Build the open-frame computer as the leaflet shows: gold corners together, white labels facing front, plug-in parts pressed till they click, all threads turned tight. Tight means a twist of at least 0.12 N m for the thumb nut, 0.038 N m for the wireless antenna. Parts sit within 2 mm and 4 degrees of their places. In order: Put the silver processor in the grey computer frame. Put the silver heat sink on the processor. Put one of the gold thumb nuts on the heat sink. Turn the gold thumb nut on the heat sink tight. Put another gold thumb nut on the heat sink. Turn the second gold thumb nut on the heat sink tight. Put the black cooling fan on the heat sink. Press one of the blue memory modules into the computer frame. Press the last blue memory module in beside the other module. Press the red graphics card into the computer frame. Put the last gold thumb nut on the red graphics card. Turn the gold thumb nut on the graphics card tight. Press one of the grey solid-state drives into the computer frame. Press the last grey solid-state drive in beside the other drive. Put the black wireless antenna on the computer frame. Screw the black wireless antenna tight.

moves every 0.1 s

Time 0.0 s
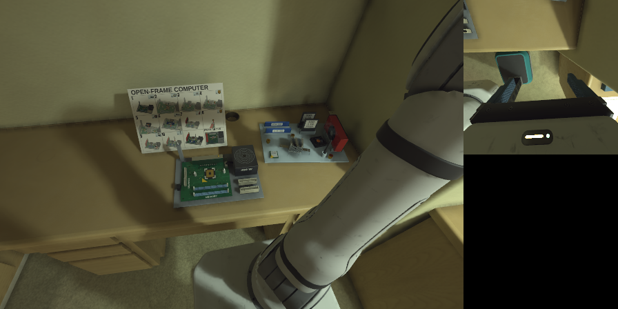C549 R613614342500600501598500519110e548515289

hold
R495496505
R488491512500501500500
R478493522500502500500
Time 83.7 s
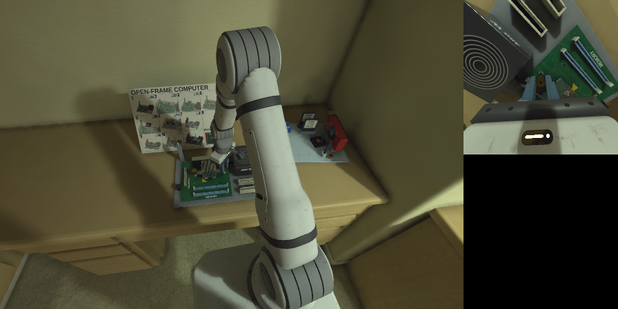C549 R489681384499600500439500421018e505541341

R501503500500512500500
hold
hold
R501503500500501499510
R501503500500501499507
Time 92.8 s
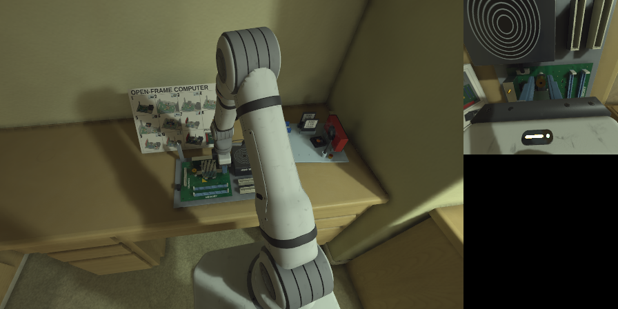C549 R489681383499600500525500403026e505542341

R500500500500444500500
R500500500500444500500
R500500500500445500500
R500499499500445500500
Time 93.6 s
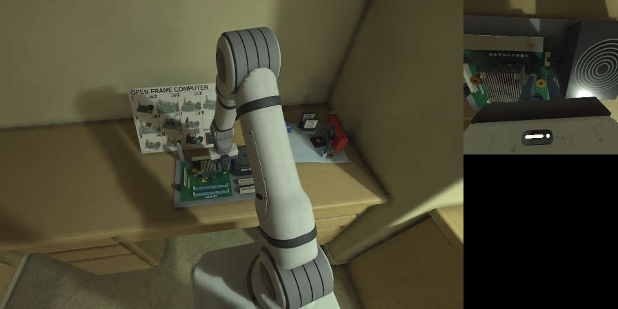C549 R489681383499600500594501534026e505542341

R501500500500444500500
R500500500500445500500
R500500500500445500500
R500499500500445500500
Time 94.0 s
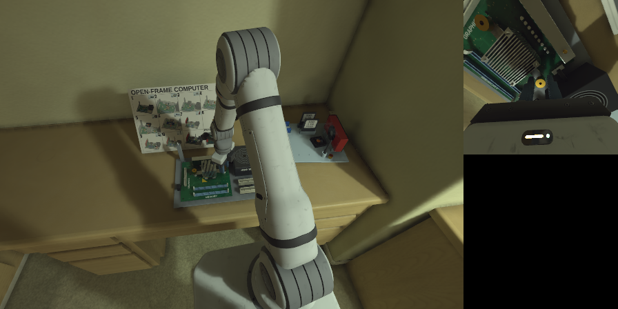C549 R489681384500600500538500593026e505542341

R500499500500445500500
R500500500500444501500
R500500499500444501500
R500500499500445500500
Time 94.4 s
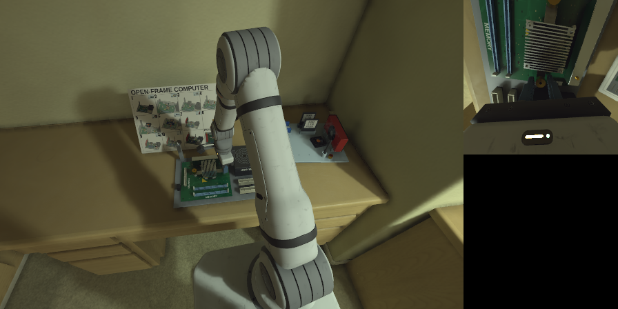C549 R489681383499600500456500590026e505542341

R500500500500445500500
R500500500500445500500
R500500500500445500500
R500499500500444501500
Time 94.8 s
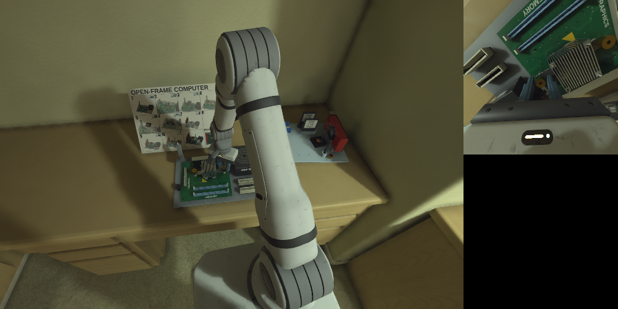C549 R489681383500600500404500528026e504542341

R500499500500457501500
R501500500500479500500
R500500500
hold
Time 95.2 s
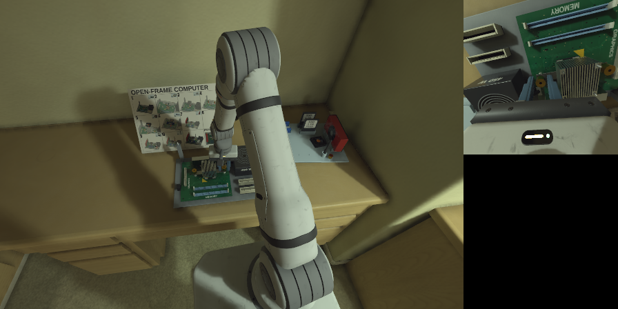C549 R489681383500600500400500499026e505542341

R500500500500501500488
hold
hold
hold
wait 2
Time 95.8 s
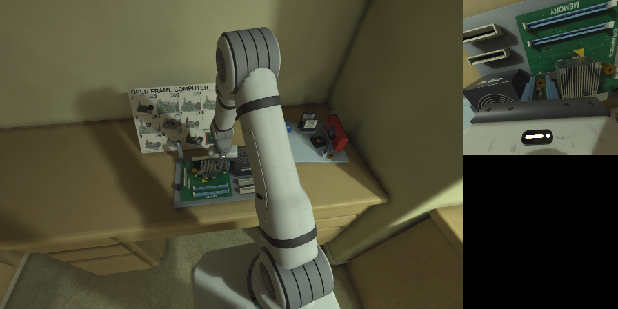C549 R489681383500600500400500500019e505542341

R500499500500512500500
R500499500500534500500
R500499500500550500500
R500499500500555500500
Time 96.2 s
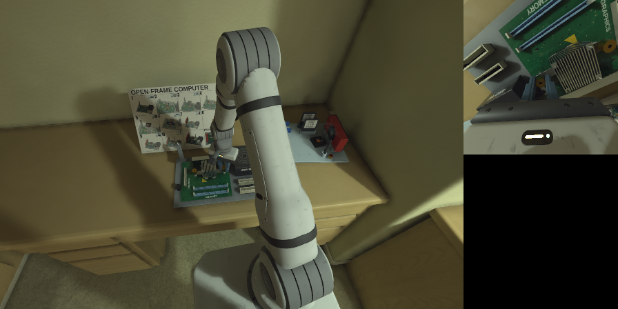C549 R489681383500600500410500543019e505542341

R500499500500555500500
R500499500500555499500
R500499500500556499500
R500499500500556499500
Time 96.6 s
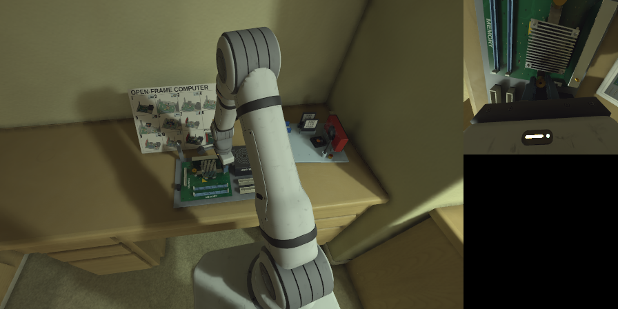C549 R489681383500600500471500596019e505542341

R500499500500555500500
R500499500500555500500
R500499500500555500500
R500499500500555499500
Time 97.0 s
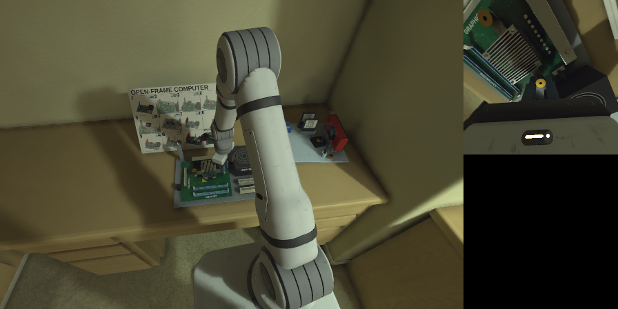C549 R489681383499600500551500586019e505542341

R500499500500556499500
R500499500500556500500
R500499500500555500500
R500499500500555500500
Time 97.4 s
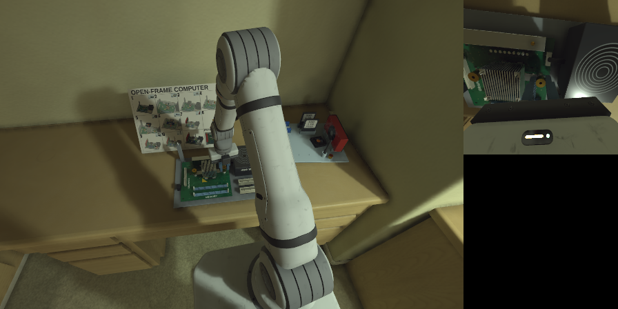C549 R489681383500600500598500520019e505542341

R500499500500556500500
R500499500500556499500
R500499500500555499500
R500499500500555499500
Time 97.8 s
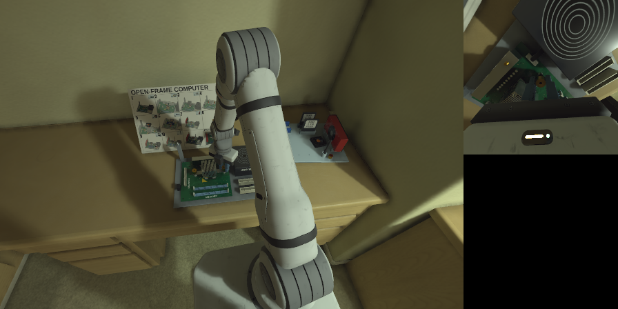C549 R489681383500600500581500441019e505542341

R500499500500555500500
R500499500501555500500
R500499500500556499500
R500499500500556499500
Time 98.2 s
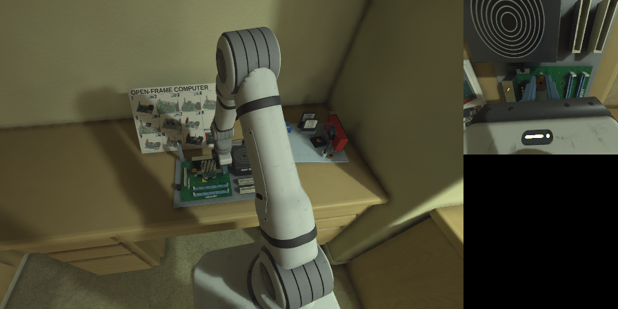C549 R489681383500600500510500401019e505542341

R500499500500555500500
R500499500500555500500
R500499500500543500500
R500499500500521500500
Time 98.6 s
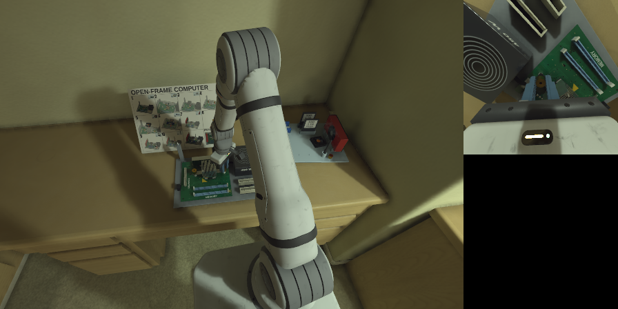C549 R489681383499600500439499421019e505542341

hold
hold
R500499500500500500510
R500499500500500500507
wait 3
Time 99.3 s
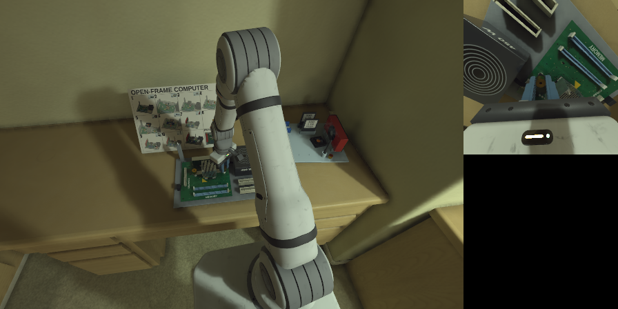C549 R489681383499600500435499424021e505542341

hold
R500499500500496500500
R500500500500477500500
R500500499500456500500
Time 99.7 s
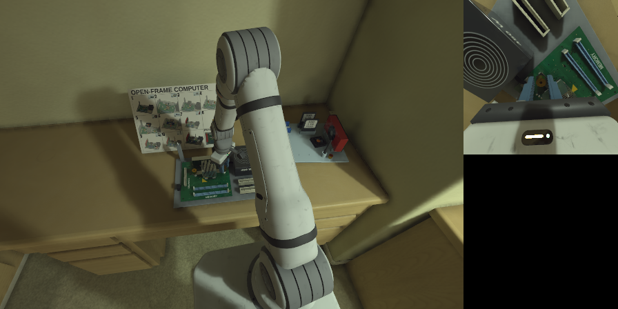C549 R489681384499600500455500411026e505542341

R500500499500447500500
R500500500500445500500
R500500500500444500500
R500500500500444500500
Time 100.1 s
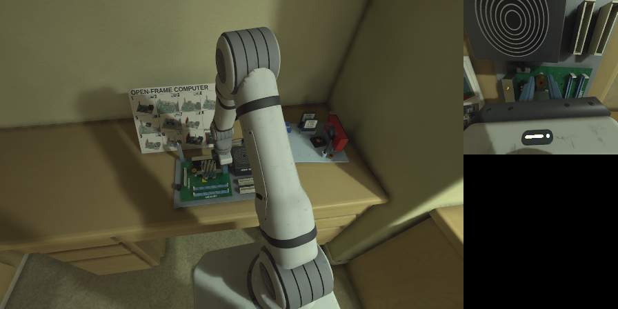C549 R489681383500600500536500407026e504542341

R500499500500445501500
R501499500500445501500
R501500500500445500500
R500500500500445500500
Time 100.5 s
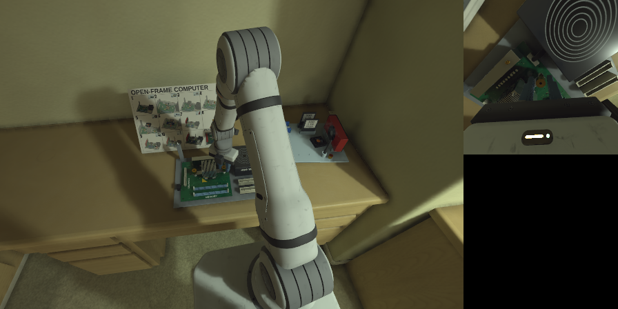C549 R489681384499600500593501463026e505541341

R499500499500445500500
R500500499500444500500
R500500500500444500500
R500500500500445500500
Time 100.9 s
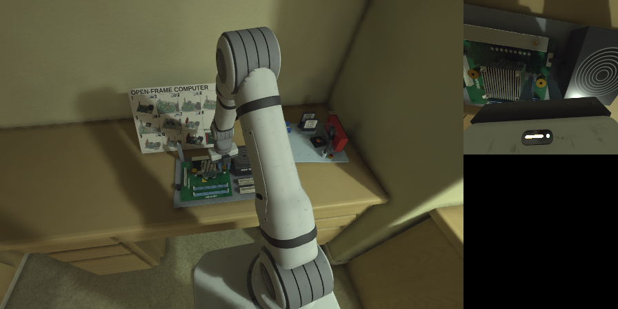C549 R489681383499600500590500544026e505542341

R500500500500445500500
R500499500500445500500
R500499500500445500500
R500500500500444500500
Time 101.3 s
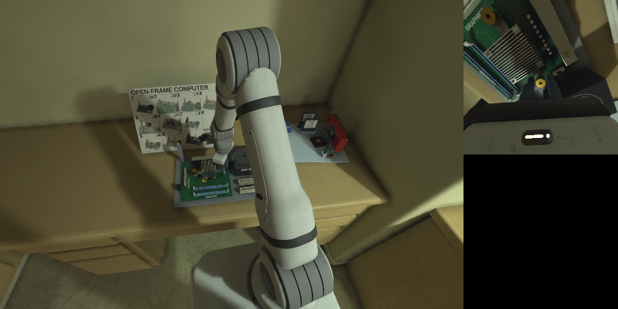C549 R489681383500600500528500596026e505541341

R500500500500444500500
R500500500500445500500
R500500500500445500500
R500500500500445500500
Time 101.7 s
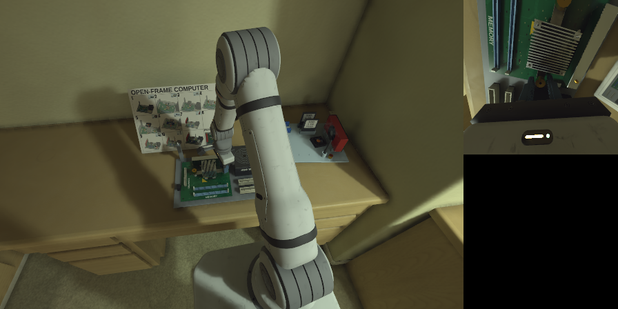C549 R489681383500600500447500585026e504542341

R500499500500445500500
R500499500500445501500
R500500499500444501500
R501500500500448500500
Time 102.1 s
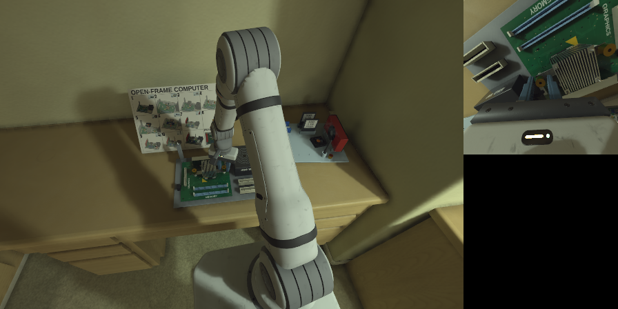C549 R489681383499600500402499519026e505542341

R500500500500468500500
R500500500500489500500
hold
R500500500500500500488
hold
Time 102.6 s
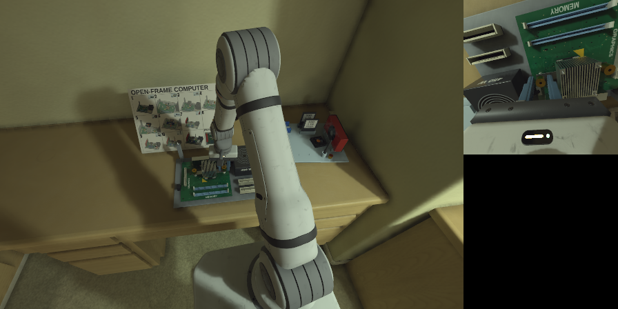C549 R489681383500600500400500500026e505542341

hold
hold
hold
hold
R500499500500504500500
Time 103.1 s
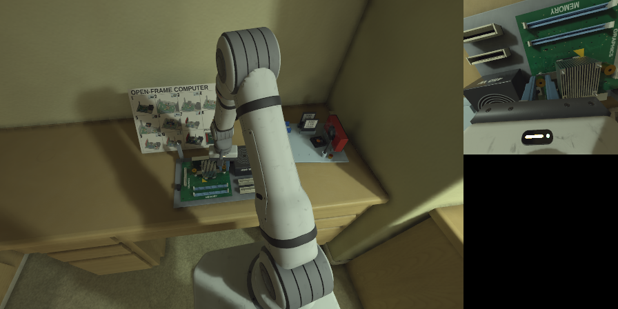C549 R489681383500600500400500500019e505542341

R500499500500523500500
R500499500500544500500
R500499500500554500500
R500499500500555500500
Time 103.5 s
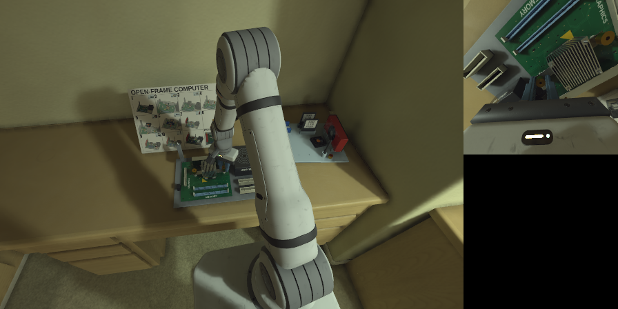C549 R489681383499600500415500552019e505542341

R500499500500555499500
R500499500500555499500
R500499500500555500500
R499499500500556500500
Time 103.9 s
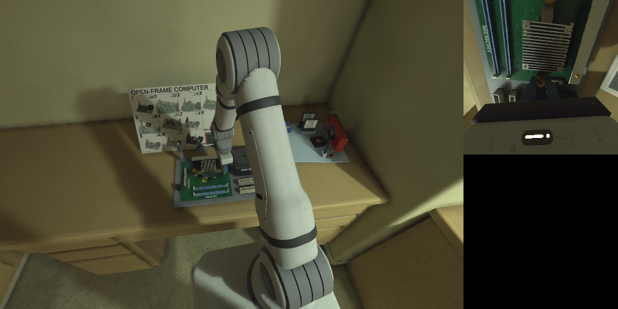C549 R489681383500600500480500598019e505542341

R499499500500556500500
R499499500500555500500
R500499500500555500500
R500499500500555500500
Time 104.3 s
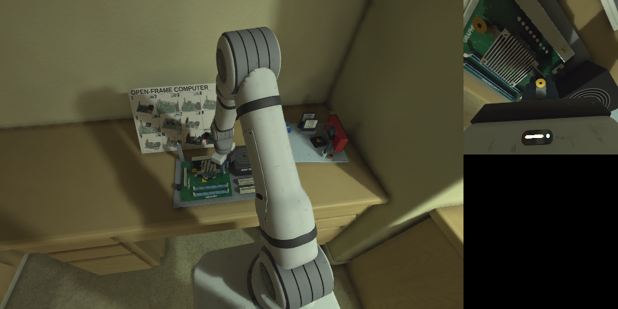C549 R489681383499600500560500580019e505542341

R500499500500556499500
R500499500500556499500
R500499500500555500500
R500499501500555500500
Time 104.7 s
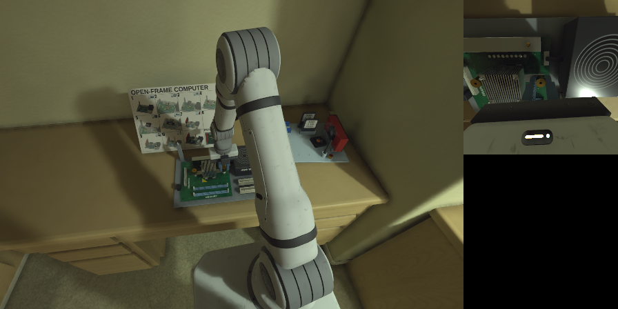C549 R489681383500600500600500510019e505542341

R500499501500555500500
R500499501501556500500
R500499500501556499500
R500499499500555499500
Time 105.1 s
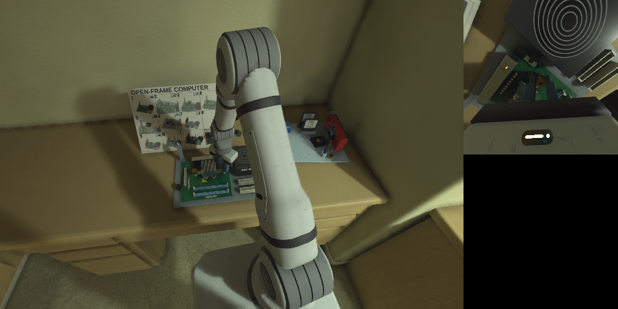C549 R489681384500600500574500433018e505542341

R499499499500555500500
R499499500500555500500
R499499500500555500500
R499499500500556500500
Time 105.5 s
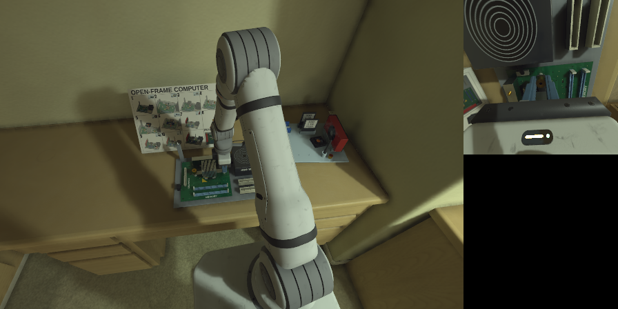C549 R489681383500600500501500400018e505542341

R499499500500556500500
R499499500500552500500
R499499500500532500500
R499499501500511500500
